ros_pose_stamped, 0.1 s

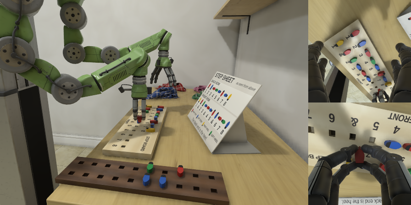R 403 15 87, 0 -1 -100, -2 100 -1, 4, tips 19 -10 147, 18 11 146, -18 10 146, -18 -11 146. L 520 312 188, 0 0 -100, 73 -68 0, 126, tips 18 74 147, 18 -74 147, -18 -74 147, -18 74 147. Base. Camera 457 -802 379, 1 96 -27, 100 -1 1
right_pose: {position: {x: 0.4033, y: 0.0147, z: 0.0865}, orientation: {x: -0.011, y: 1.000, z: -0.004, w: 0.001}}
right_gripper: {position: 0.0045}
right_thumb: {thumb_x: 0.0188, thumb_y: -0.0097, thumb_z: 0.1465}
right_index: {index_x: 0.0184, index_y: 0.0108, index_z: 0.1463}
right_middle: {middle_x: -0.0184, middle_y: 0.0103, middle_z: 0.1463}
right_ring: {ring_x: -0.0184, ring_y: -0.0108, ring_z: 0.1464}
left_pose: {position: {x: 0.5196, y: 0.3124, z: 0.1884}, orientation: {x: 0.917, y: 0.398, z: 0.000, w: 0.002}}
left_gripper: {position: 0.1261}
left_thumb: {thumb_x: 0.0184, thumb_y: 0.0740, thumb_z: 0.1466}
left_index: {index_x: 0.0184, index_y: -0.0741, index_z: 0.1465}
left_middle: {middle_x: -0.0184, middle_y: -0.0741, middle_z: 0.1465}
left_ring: {ring_x: -0.0184, ring_y: 0.0741, ring_z: 0.1465}
base: {forward: 0.0000, left: 0.0000, turn_left: 0.000}

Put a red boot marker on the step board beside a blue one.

right_pose: {position: {x: 0.3876, y: 0.0421, z: 0.0689}, orientation: {x: 0.067, y: 0.998, z: -0.003, w: -0.003}}
right_gripper: {position: 0.0000}
right_thumb: {thumb_x: 0.0189, thumb_y: 0.0006, thumb_z: 0.1418}
right_index: {index_x: 0.0184, index_y: -0.0048, index_z: 0.1390}
right_middle: {middle_x: -0.0184, middle_y: -0.0059, middle_z: 0.1387}
right_ring: {ring_x: -0.0184, ring_y: 0.0058, ring_z: 0.1389}
left_pose: {position: {x: 0.5197, y: 0.3125, z: 0.1883}, orientation: {x: 0.917, y: 0.398, z: 0.001, w: 0.002}}
